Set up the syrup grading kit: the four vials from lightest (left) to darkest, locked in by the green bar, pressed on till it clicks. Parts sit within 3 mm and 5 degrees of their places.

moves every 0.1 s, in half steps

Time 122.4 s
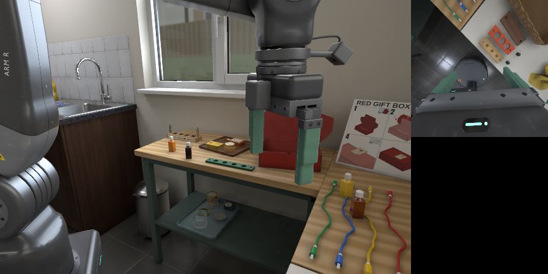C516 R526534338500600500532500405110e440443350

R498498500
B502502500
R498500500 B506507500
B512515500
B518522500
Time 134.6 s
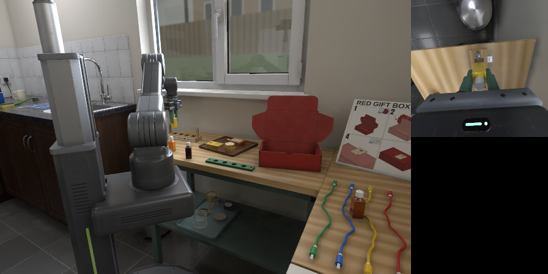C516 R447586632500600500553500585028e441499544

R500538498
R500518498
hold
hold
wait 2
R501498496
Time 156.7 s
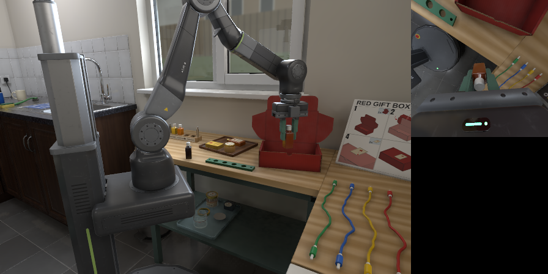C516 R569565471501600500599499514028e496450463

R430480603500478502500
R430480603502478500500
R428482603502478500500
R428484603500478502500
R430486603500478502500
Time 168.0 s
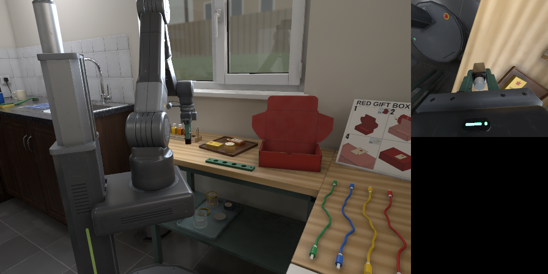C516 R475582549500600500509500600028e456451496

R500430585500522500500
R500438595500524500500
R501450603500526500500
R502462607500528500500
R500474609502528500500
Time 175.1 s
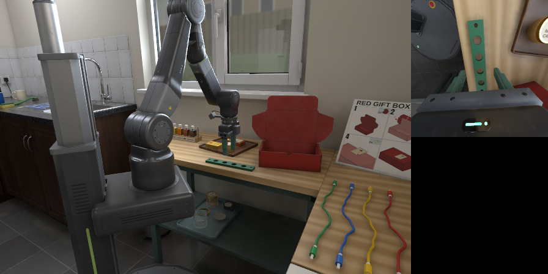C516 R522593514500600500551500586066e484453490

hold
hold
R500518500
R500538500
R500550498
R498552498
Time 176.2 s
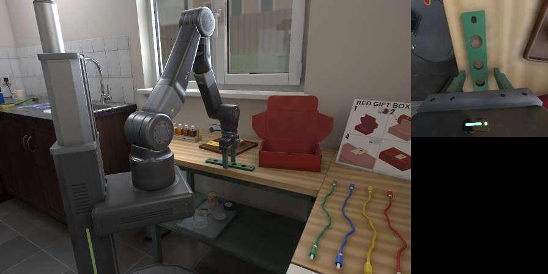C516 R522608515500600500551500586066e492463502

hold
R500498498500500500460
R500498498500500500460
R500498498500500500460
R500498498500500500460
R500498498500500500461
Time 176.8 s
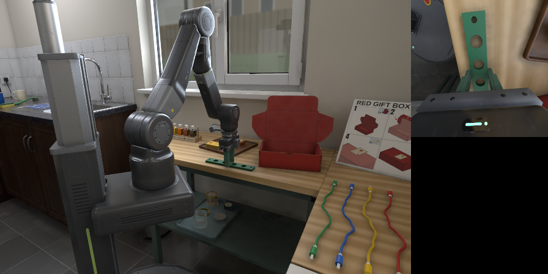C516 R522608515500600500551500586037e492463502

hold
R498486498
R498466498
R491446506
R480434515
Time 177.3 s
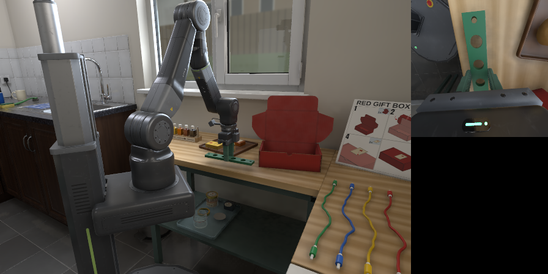C516 R521599516500600500551500586037e488458497

R465430534
R450428555
R443428572
R439434583
R438442592
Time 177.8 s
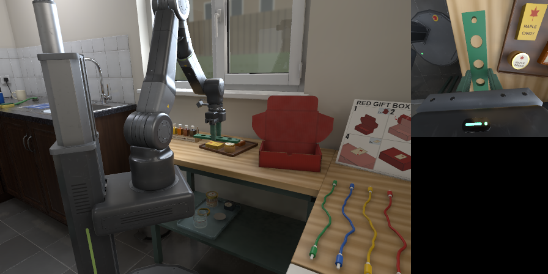C516 R508582532500600500551500586037e471450490

R439448595
R440452599
R442458603500502500500
R443464605
R443470605
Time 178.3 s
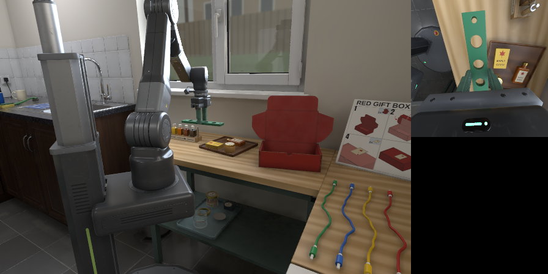C516 R492570560501600499552500585037e462451496

R443474607502500502500
R443480609
R446486611
R446494611
R446502611
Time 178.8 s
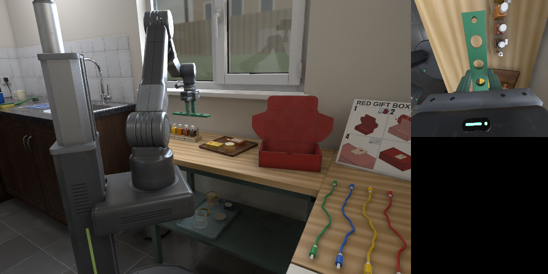C516 R475565594500600499552501585037e456461513

R448512610
R451526604
R455538595502502500500
R464548575
R474554553
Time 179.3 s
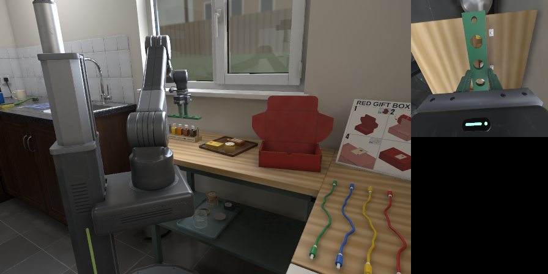C516 R463575619501600499553500585037e450481533

R485550531
R492542513
R498528502
hold
R502500498
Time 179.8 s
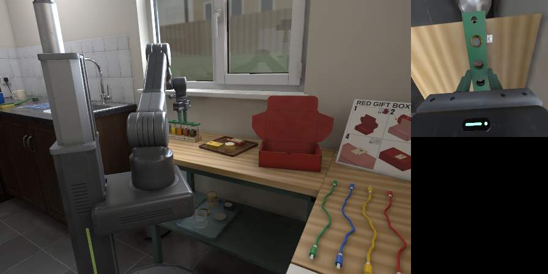C516 R461584623500600500553500585037e449488538

hold
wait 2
R502502498500498502500
R502506498
R502508498
R500508498
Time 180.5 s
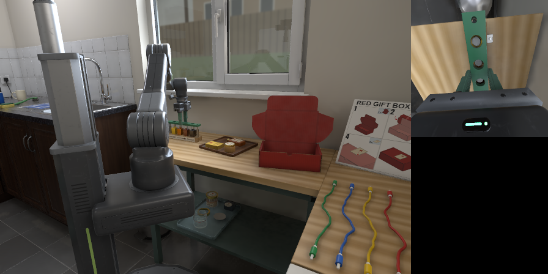C516 R461585623499600500552500585037e449489538

R499510496
R499510496
R500510498
R500510498
R500510498
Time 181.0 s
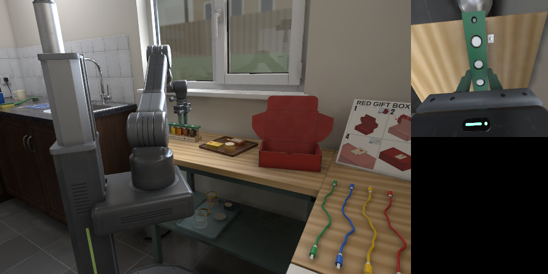C516 R461588622499600500552500585037e449490539

R500506498
hold
hold
R500506498
R500512498
R500518498
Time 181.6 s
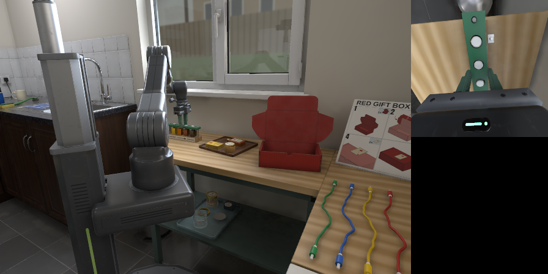C516 R461589622500600500552500585037e449491540

R500526498
R500530498
R500536498
hold
hold
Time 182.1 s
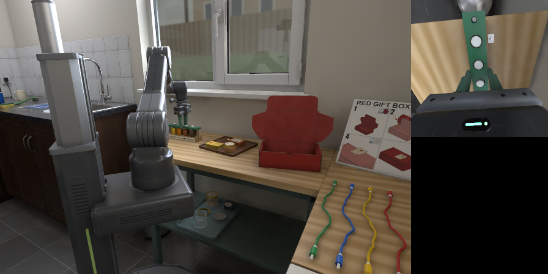C516 R461590622500600500552500585037e449491540

R500524498
R500514498
R500504498
R500496498
R500494498
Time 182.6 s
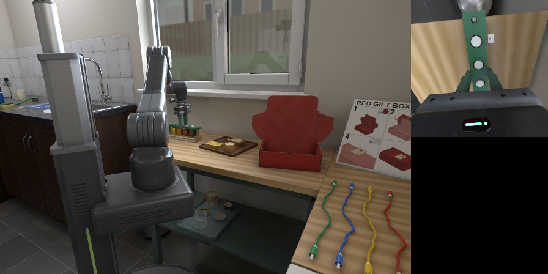C516 R461590622500600500552500585037e449491540

hold
hold
R500494498500500500540
R500494498500500500540
R500494498500500502540
R500498498500500500531
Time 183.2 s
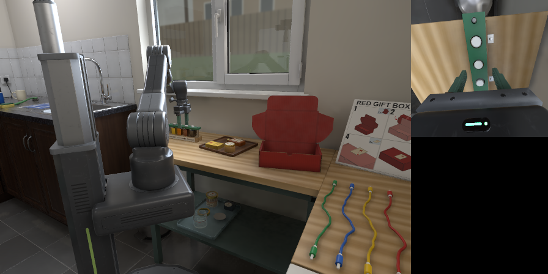C516 R461589622499600500552500585071e449490539

hold
hold
R500486498
R500466498
R500442498
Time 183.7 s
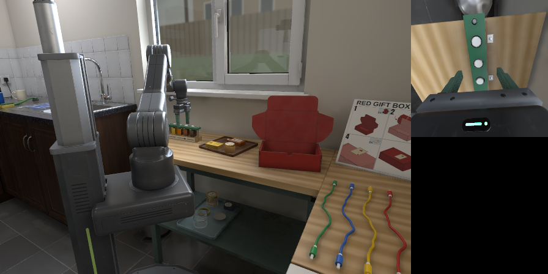C516 R461586623500600500552500585080e449489539

R500424498
R500414498
R500420498
R500434498
R502452498
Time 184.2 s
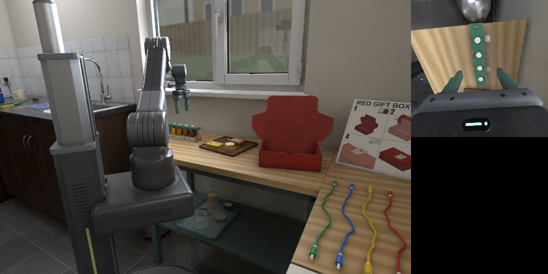C516 R461565622500600500552500585080e449482534

R502468498
hold
R500498498
hold
hold
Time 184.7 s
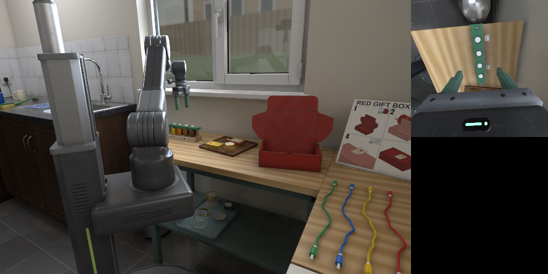C516 R461562622500600500552500585080e449481533

R500498498
hold
hold
hold
hold
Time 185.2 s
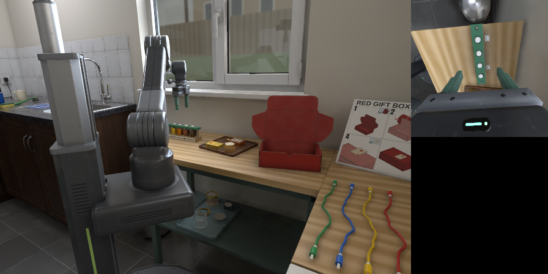C516 R461561622500600500552500585080e449481533

done
